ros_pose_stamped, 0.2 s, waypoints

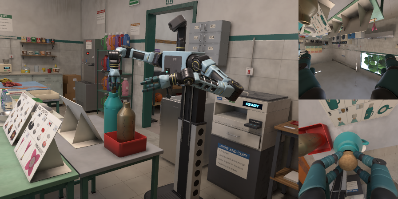R 472 -185 352, 0 0 -100, -9 -100 0, 21, tips 18 -18 130, 19 19 130, -19 17 130, -19 -19 130. L 522 299 437, 76 -60 -24, 62 79 -1, 112, tips 18 86 119, 19 -87 118, -19 -87 119, -19 87 119. Base. Camera 1124 1301 590, -53 -83 -19, -85 53 5
right_pose: {position: {x: 0.4722, y: -0.1852, z: 0.3522}, orientation: {x: 0.999, y: -0.044, z: -0.002, w: 0.001}}
right_gripper: {position: 0.0215}
right_thumb: {thumb_x: 0.0184, thumb_y: -0.0183, thumb_z: 0.1300}
right_index: {index_x: 0.0186, index_y: 0.0194, index_z: 0.1303}
right_middle: {middle_x: -0.0186, middle_y: 0.0167, middle_z: 0.1300}
right_ring: {ring_x: -0.0186, ring_y: -0.0187, ring_z: 0.1303}
left_pose: {position: {x: 0.5222, y: 0.2995, z: 0.4369}, orientation: {x: 0.256, y: 0.745, z: -0.204, w: 0.581}}
left_gripper: {position: 0.1117}
left_thumb: {thumb_x: 0.0181, thumb_y: 0.0863, thumb_z: 0.1186}
left_index: {index_x: 0.0186, index_y: -0.0870, index_z: 0.1182}
left_middle: {middle_x: -0.0186, middle_y: -0.0866, middle_z: 0.1186}
left_ring: {ring_x: -0.0186, ring_y: 0.0866, ring_z: 0.1186}
base: {forward: 0.0000, left: 0.0000, turn_left: 0.000}

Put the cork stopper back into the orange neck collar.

right_pose: {position: {x: 0.4720, y: -0.1849, z: 0.3358}, orientation: {x: 0.999, y: -0.044, z: 0.000, w: 0.000}}
right_gripper: {position: 0.0068}
right_thumb: {thumb_x: 0.0186, thumb_y: -0.0137, thumb_z: 0.1285}
right_index: {index_x: 0.0196, index_y: 0.0083, index_z: 0.1263}
right_middle: {middle_x: -0.0176, middle_y: 0.0082, middle_z: 0.1271}
right_ring: {ring_x: -0.0176, ring_y: -0.0060, ring_z: 0.1256}
left_pose: {position: {x: 0.5219, y: 0.2995, z: 0.4370}, orientation: {x: 0.256, y: 0.745, z: -0.204, w: 0.581}}
left_thumb: {thumb_x: 0.0182, thumb_y: 0.0866, thumb_z: 0.1183}
left_middle: {middle_x: -0.0186, middle_y: -0.0870, middle_z: 0.1191}
left_ring: {ring_x: -0.0186, ring_y: 0.0865, ring_z: 0.1187}
base: {forward: 0.0000, left: 0.0002, turn_left: 0.000}
